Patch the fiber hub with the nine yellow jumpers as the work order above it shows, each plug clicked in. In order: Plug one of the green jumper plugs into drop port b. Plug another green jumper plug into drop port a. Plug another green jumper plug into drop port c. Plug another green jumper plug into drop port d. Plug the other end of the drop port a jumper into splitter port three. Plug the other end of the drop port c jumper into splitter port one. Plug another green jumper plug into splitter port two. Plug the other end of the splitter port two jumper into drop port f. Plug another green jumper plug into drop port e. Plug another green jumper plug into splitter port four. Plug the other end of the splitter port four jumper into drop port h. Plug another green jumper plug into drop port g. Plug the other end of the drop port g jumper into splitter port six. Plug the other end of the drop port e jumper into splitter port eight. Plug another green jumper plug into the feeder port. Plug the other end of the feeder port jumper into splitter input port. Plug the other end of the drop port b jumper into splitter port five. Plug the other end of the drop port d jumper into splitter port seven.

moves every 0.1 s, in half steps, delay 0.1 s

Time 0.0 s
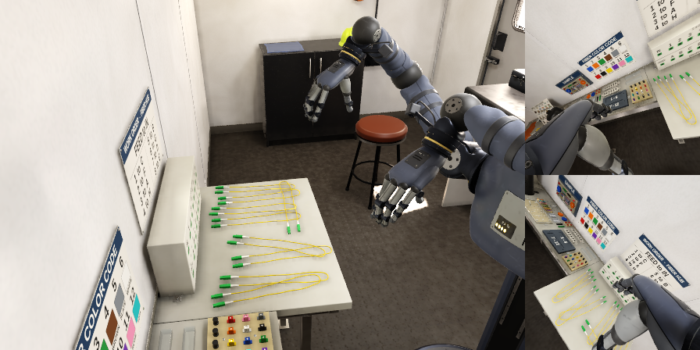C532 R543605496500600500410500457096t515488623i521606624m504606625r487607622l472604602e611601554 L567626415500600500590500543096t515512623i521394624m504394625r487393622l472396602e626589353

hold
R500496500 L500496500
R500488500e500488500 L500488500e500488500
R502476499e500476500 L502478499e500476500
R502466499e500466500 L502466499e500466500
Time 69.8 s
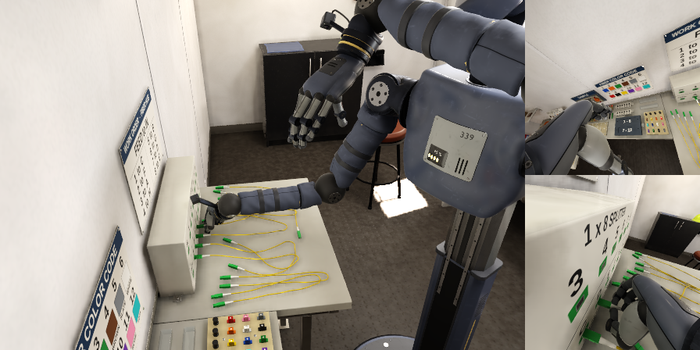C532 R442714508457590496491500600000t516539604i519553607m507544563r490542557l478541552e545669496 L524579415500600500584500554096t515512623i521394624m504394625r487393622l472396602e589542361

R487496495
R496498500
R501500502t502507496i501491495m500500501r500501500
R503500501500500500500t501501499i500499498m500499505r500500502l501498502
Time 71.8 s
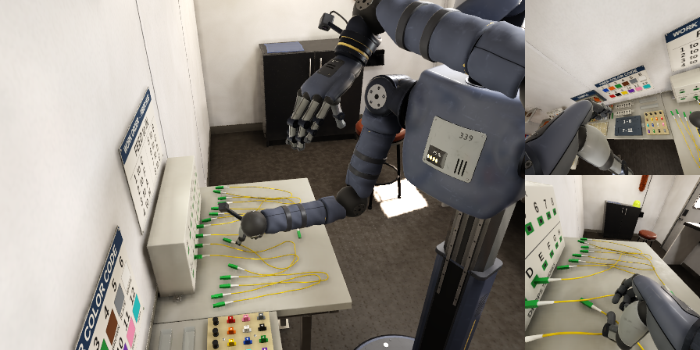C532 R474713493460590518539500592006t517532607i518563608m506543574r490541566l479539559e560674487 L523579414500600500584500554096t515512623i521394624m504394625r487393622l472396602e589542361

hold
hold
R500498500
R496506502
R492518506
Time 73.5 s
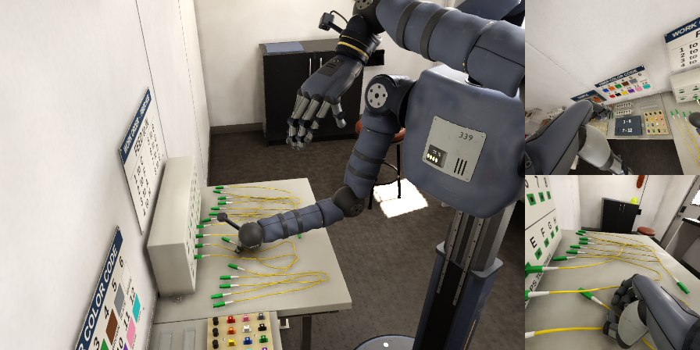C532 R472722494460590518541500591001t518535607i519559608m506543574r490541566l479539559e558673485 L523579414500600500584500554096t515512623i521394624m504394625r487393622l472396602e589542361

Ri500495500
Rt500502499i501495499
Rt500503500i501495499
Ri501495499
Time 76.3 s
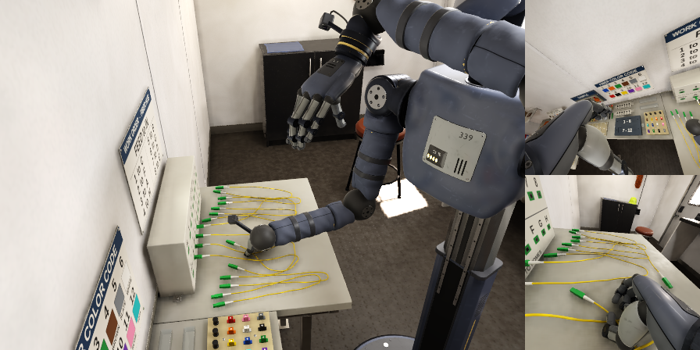C532 R481721489460590518541500591007t517531606i518563608m506543574r490540566l478539560e565675483 L523579414500600500584500554096t515512623i521394624m504394625r487393622l472396602e589542361

R492466506499506498500e484498503
R485470509500510500500
R478476510500514500500
R482484508500512500500
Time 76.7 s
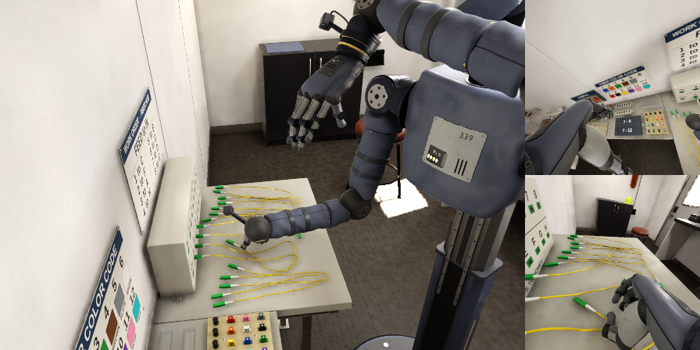C532 R478714491461590520546500589007t517531606i518563608m506543574r490540566l478539560e562674483 L523579414500600500584500554096t515512623i521394624m504394625r487393622l472396602e589542361

R491494504500506500500
hold
hold
R490506502501510502500
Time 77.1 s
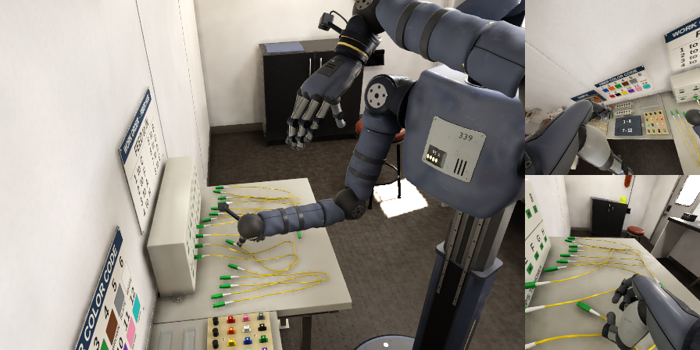C532 R476713492462590521550500587007t518531606i518563608m506543574r490540566l478539560e558673482 L523579414500600500584500554096t515512623i521394624m504394625r487393622l472396602e589542361

R478516506501518502500
R470520507500520500500
R470520507500522500500
R473520508500522500500
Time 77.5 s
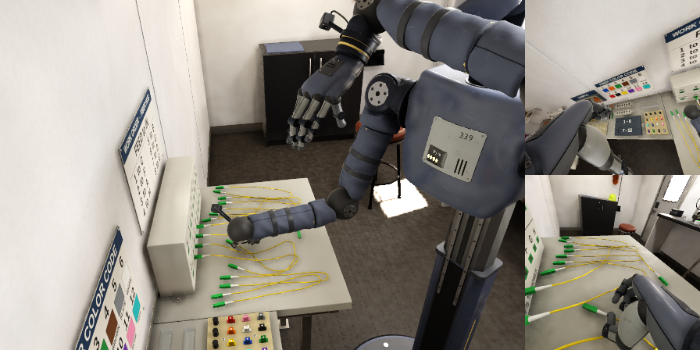C532 R472716493465590527560500580007t518531606i518563608m506543574r490540566l478539560e552671479 L523579414500600500584500554096t515512623i521394624m504394625r487393622l472396602e589542361

R476518509500520500500
R478510515500514500500
R482506517500508500500
R487506515
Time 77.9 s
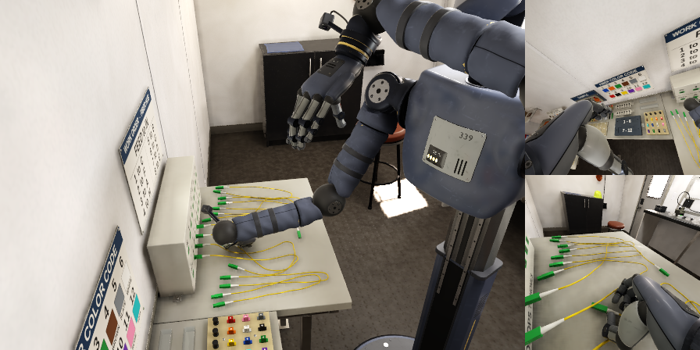C532 R466719496469590531570500571007t517531606i518563608m506543574r490540566l478539560e541665477 L523579414500600500584500554096t515512623i521394624m504394625r487393622l472396602e589542361

R493508510
R497512503
R500514500
hold
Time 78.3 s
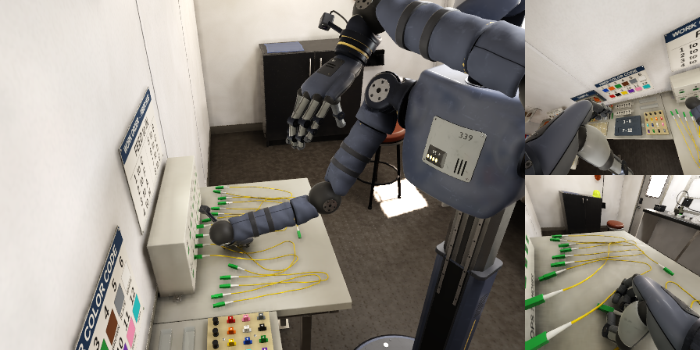C532 R465722498469590532571500570007t517531606i518563608m506543574r490540566l478539560e538664478 L523579415500600500584500554096t515512623i521394624m504394625r487393622l472396602e589542361

hold
Rt500504500i500496500
Rt500505500i500495500
Ri500495500
Ri501495500
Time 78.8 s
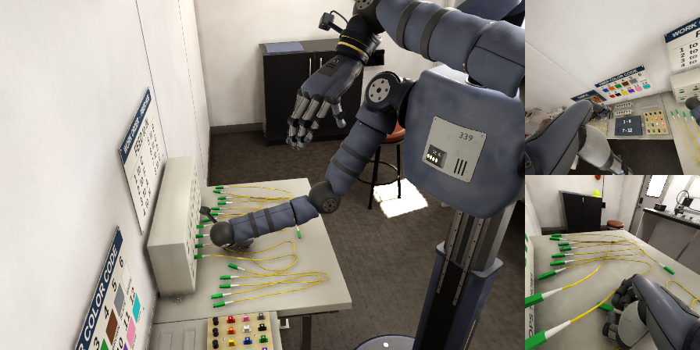C532 R465722498469590531571500570003t518534606i518561608m506543574r490540566l478539560e538664478 L523579414500600500584500554096t515512623i521394624m504394625r487393622l472396602e589542361

Ri501494500
Rt500497499i500499499
Rt500502498i500496497m500500499r500500499l501500499
Rt501507497i501493496m500500497r500500497l501500497
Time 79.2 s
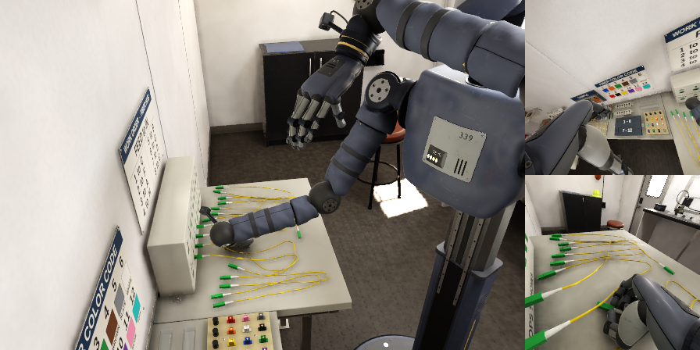C532 R465722498469590531571500570001t517534607i519556609m506543574r490540566l478539560e538664478 L523579414500600500584500554096t515512623i521394624m504394625r487393622l472396602e589542361

Rt501509497i502492496
Rm500500497r500500497
R500500500t501508496m500500497r500500497l501500498
Ri501492495m500500497l501500498
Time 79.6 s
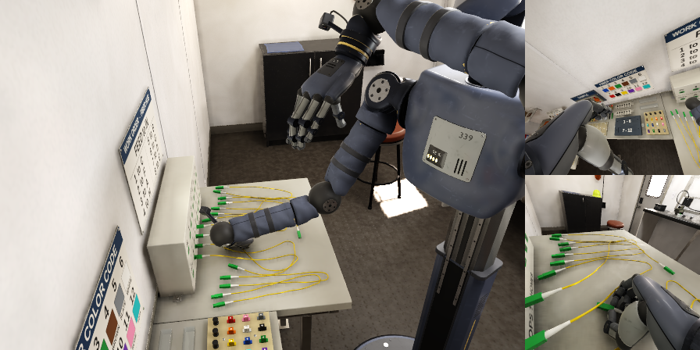C532 R465722498469590531571500570000t518535606i520556608m506543571r490540563l479539557e538664478 L523579414500600500584500554096t515512623i521394624m504394625r487393622l472396602e589542361

Rm500500497r500500497l500500498
R502500499t501509495i501490494m500500497r500500497l500500498
R511500490t502515491i502485490m500500497l500501498
R521498479t502518489i502482488m500500497r500501498l500501498
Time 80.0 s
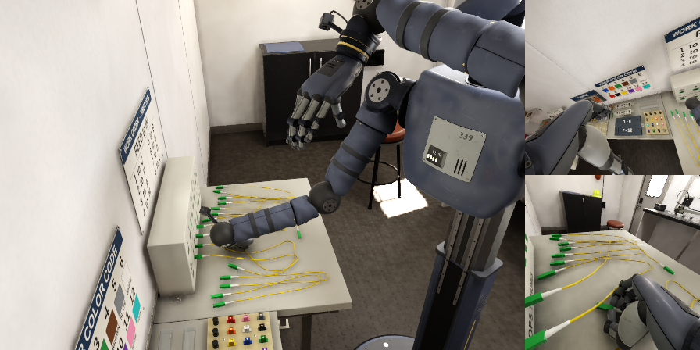C532 R465722498469590531571500570000t518536606i520556608m506543567r490540559l479539554e538664478 L523579415500600500584500554096t515512623i521394624m504394625r487393622l472396602e589542361

R524492476i502482487
R519486480t502519489i503481487m500501498r500501498l500501498
R512476488t503519488r499501498
R505466496m500501498l500501499
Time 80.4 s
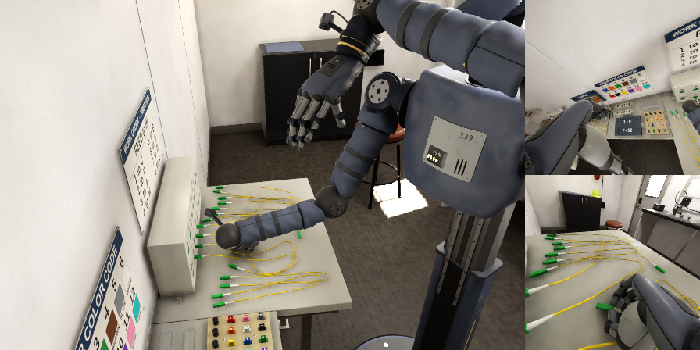C532 R470720493469590531571500571000t517536606i519556609m506544564r490541557l479541552e543666476 L523579414500600500584500554096t515512623i521394624m504394625r487393622l472396602e589542361

R501458502500498500500
R497454503499492498500r500502499
R495448504499482498500
R493442508502472499500
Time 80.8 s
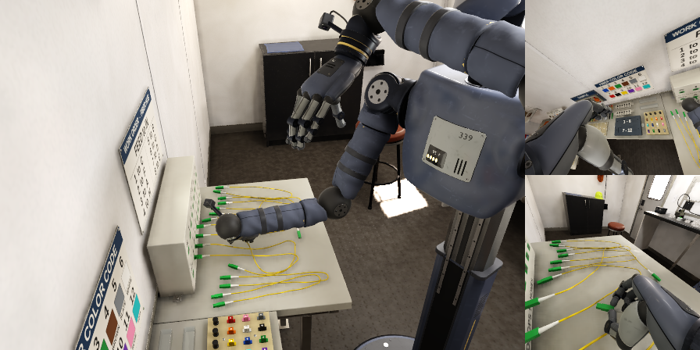C532 R470710493468590529567500574000t517536606i519556609m506545563r490542556l478541551e545667476 L523579415500600500584500554096t515512623i521394624m504394625r487393622l472396602e589542361

R485436511504460500500e519516542
R480432514504450498500e517514556
R475436514504444498500
R467442513504440498500
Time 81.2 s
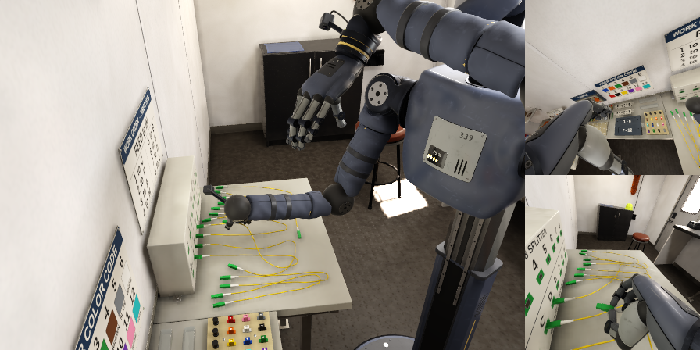C532 R466696495460590519540498592000t517536606i519556609m506545563r490543556l478541551e549670484 L523579414500600500584500554096t515512623i521394624m504394625r487393622l472396602e589542361

R459454512502442499500
R457468511503450501500
R459490506503466501500
R463508502501480502500
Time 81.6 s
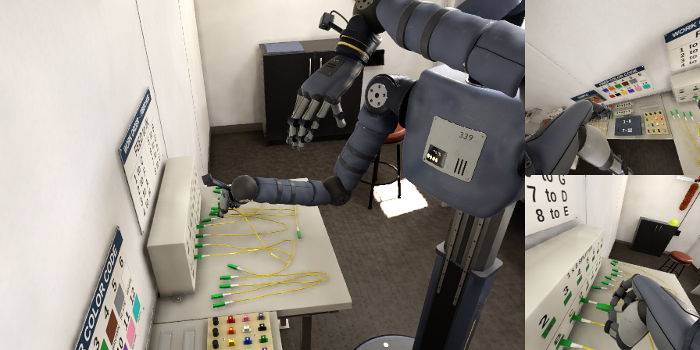C532 R457687497456590504501495600000t517536606i519556609m506545563r490543556l478541551e550671496 L523579415500600500584500554096t515512623i521394624m504394625r487393622l472396602e589542361

R478510499500492500500
hold
hold
hold
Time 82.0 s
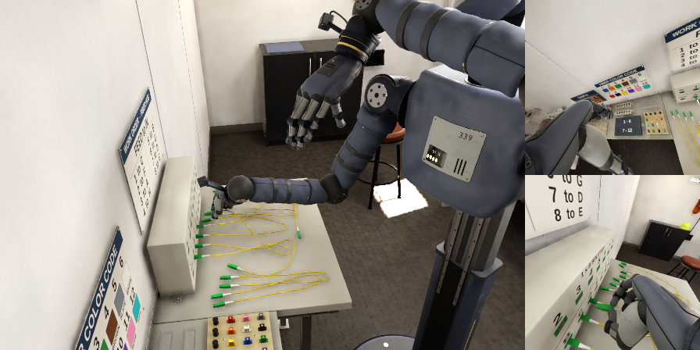C532 R453689497456590502495495600000t517536606i519556609m506545563r490543556l478541551e548670498 L523579414500600500584500554096t515512623i521394624m504394625r487393622l472396602e589542361

hold
hold
R491500500500502500500
R481500498500506500500
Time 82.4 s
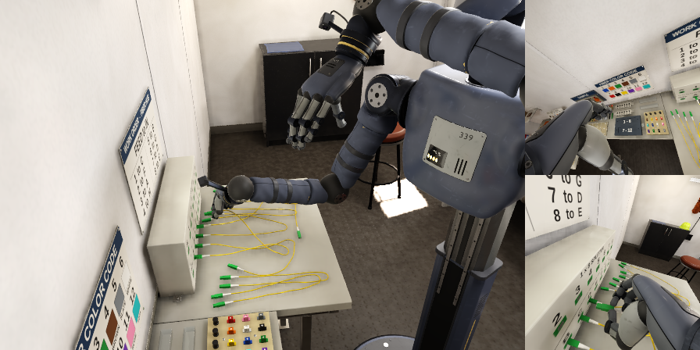C532 R453689497456590502495495600000t517536606i519556609m506545563r490543556l478541551e548670498 L523579415500600500584500554096t515512623i521394624m504394625r487393622l472396602e589542361

R477500498500508500500
R477498498500508500500e474488492
R478498499500508500500
R480498500500506500500
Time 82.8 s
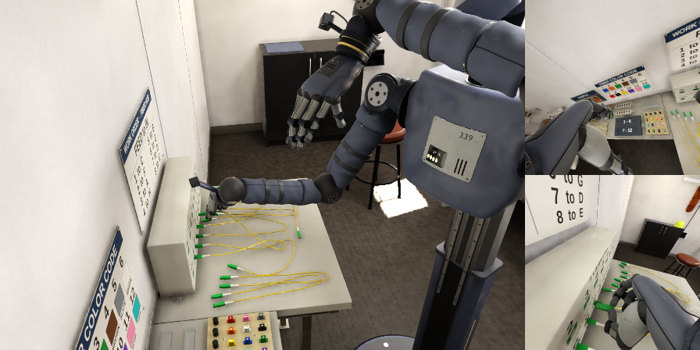C532 R448689497456590504501495600000t517536606i519556609m506545563r490543556l478541551e543668496 L523579414500600500584500554096t515512623i521394624m504394625r487393622l472396602e589542361

R488498499
hold
hold
hold
hold
